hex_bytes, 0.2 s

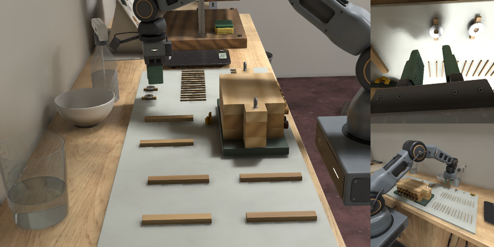R -97 475 1422, 1 100 -1, -13 1 99, 34. Base. Camera 557, -1 40 92, 100 3 0

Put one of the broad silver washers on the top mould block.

8BA85C8AC7FF801922A37800800800
